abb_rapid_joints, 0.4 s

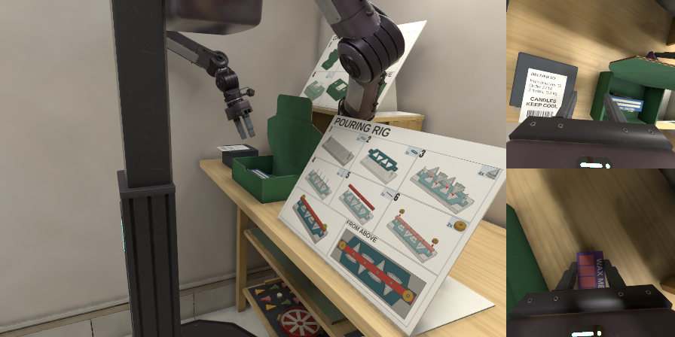R joints 39 13 -79 61 -35 -22 -138, 466 57 33, 17 40 -90, 92 -39 0, 49. L joints -53 56 17 116 -43 -18 -91, 292 337 141, 30 -26 -92, 15 -94 32, 50. Torso joints 933. Base. Camera -178 -745 357, 40 87 -28, 91 -41 3
T_ROB_R: MoveAbsJ [39.5,13.0,-79.3,60.8,-35.4,-21.9,-137.7], vmax, fine, tool0;
T_ROB_R: g_MoveTo 49.2;
T_ROB_L: MoveAbsJ [-53.0,55.6,16.7,116.4,-43.0,-17.6,-91.0], vmax, fine, tool0;
T_ROB_L: g_MoveTo 50.3;
Set_torso [933.4];
Set_base [0.0,0.0,0.0];

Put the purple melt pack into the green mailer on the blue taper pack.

T_ROB_R: MoveAbsJ [39.9,14.7,-78.7,63.9,-37.0,-23.0,-136.3], vmax, fine, tool0;
T_ROB_R: g_MoveTo 38.4;
T_ROB_L: MoveAbsJ [-53.0,55.6,16.7,116.3,-43.0,-17.6,-91.1], vmax, fine, tool0;
